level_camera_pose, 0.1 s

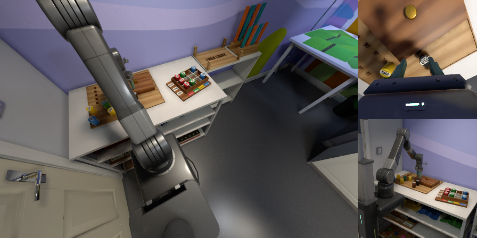R -352 607 624, 1 100 1, 99 -1 -12, 58. Base. Camera 720, 0 86 51, 100 0 0
R412652406501600501599499488058 B500500500

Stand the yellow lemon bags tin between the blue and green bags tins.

R399652402501600501599500488058
